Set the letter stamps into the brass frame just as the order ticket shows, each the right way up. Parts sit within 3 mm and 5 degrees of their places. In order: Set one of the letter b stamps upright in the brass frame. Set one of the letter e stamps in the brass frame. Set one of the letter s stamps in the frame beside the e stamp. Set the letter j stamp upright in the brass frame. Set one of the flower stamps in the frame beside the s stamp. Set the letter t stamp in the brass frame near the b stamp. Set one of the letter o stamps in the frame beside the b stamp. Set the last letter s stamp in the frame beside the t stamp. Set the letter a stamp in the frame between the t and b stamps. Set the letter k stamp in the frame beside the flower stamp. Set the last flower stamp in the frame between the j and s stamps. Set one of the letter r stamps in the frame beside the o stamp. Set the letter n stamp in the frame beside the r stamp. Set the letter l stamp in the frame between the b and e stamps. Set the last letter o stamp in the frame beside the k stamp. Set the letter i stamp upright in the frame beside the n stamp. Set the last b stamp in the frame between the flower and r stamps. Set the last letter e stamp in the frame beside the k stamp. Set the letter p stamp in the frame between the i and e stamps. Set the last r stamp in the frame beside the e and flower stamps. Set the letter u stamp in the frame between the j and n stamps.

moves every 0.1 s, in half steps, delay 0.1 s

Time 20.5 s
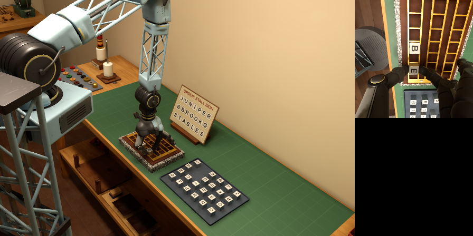C534 R490756563503600503579495561023t500476676i530610668m500522678r470610668e492571559

Rt500498500m500502500
Rt500497500m500503500
Rt500498500i500501499r500501499
Ri500508495r500508495
Ri500510493r500510493
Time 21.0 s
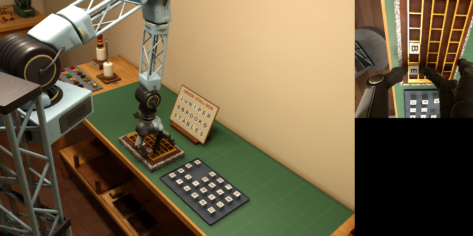C534 R490755563503600503579495561028t500473676i530614665m500525678r470614665e492571559

Ri500510493r500510493
Ri500507494r500507494
R500496500i500505495r500505495
R500490500i500504497r500504497
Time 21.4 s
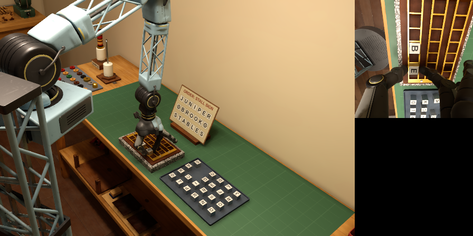C534 R490755563503600503579495561028t500473676i530622658m500525678r470622658e491571559

R503482499
R507474494
R523472480
R543478460
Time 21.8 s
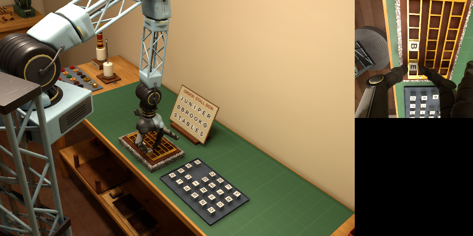C534 R494750561504600503579495561028t500473676i530625657m500525678r470625657e492566556

R563486439
R581494425
R591498417
R593500413
